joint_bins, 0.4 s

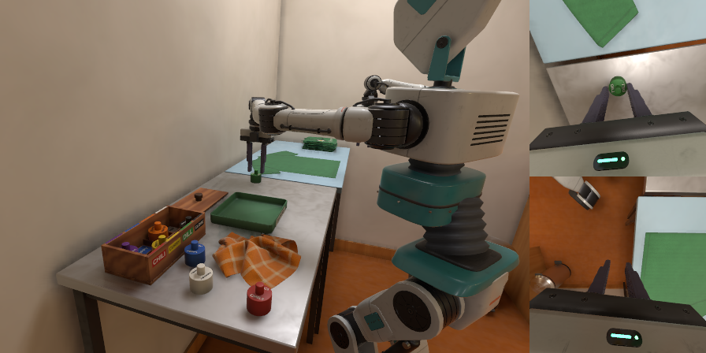R joints 102 45 -89 96 -80 99 -71, 476 -226 158, 0 0 -100, 84 54 0, 35. L joints 86 25 -82 50 -97 93 -24, 619 242 55, 0 -1 -100, -76 -65 0, 43. Torso joints 291. Base. Camera -367 820 396, 80 -51 -31, -52 -85 4

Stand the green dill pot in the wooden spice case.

128 128 128 128 128 128 128 70 127 128 128 128 128 127 128 7 128 128 128 128
